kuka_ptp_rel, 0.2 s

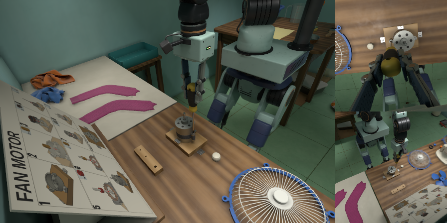R joints -39 17 -38 120 15 46 -13, 433 40 1003, 3 1 -100, 8 -100 0, 31. Torso joints 380. Base. Camera 789 385 1338, -46 -63 -63, -76 65 -10

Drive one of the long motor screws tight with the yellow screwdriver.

PTP_REL {A1 -4.50, A2 1.21, A3 -4.65, A4 -0.19, A5 1.41, A6 0.63, A7 24.84}
GRIP(20.3)
